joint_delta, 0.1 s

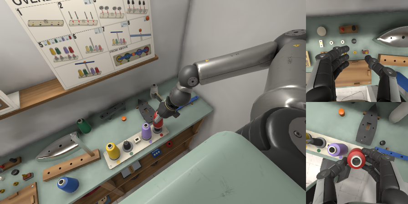R joints 96 72 -119 136 -54 -29 -148, 421 -274 164, 35 11 -93, 37 -93 3, 41, tips 0 -31 145, 23 20 146, 0 28 147, -23 17 146. L joints 97 69 -118 97 -52 -6 -162, 561 439 152, 29 -4 -95, -14 -99 0, 39, tips 0 29 145, 23 -28 146, 0 -28 146, -23 -28 147. Torso joints 832. Base. Camera 118 -41 752, 53 -34 -78, -54 -84 0

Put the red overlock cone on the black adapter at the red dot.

R469495491483538480470485t500509498i500495498m500495499r500496499 L500500500500500500500501t500500500i500500500m500500500r500501500 B500500500
